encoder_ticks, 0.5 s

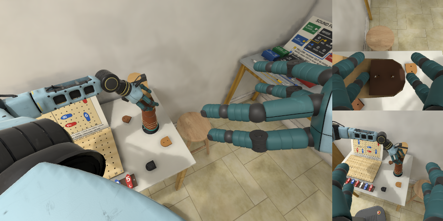R joints 76 39 -38 140 94 -70 116, 295 31 1404, 18 84 -51, 97 -23 -4, 112, tips 19 -66 131, 19 66 131, -19 66 131, -19 -66 131. L joints -30 69 13 113 80 -42 67, 462 358 1034, 55 -34 -77, -53 -85 0, 69, tips 19 43 131, 19 -42 131, -19 -39 132, -19 39 131. Torso joints 872. Base. Camera 115 42 1564, 51 33 -80, 55 -84 0
2916,2489,1619,3641,3120,1246,3368,112,19,-66,131,19,66,131,-19,66,131,-19,-66,131,1705,2834,2192,3329,2959,1571,2815,69,19,43,131,19,-42,131,-19,-39,132,-19,39,131,872,0,0,2048

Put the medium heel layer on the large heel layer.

2915,2490,1619,3641,3120,1246,3367,112,19,-66,131,19,66,131,-19,66,131,-19,-66,131,1551,2733,2448,3532,2899,1420,2915,70,19,42,131,19,-43,131,-19,-44,131,-19,43,131,872,0,0,2048
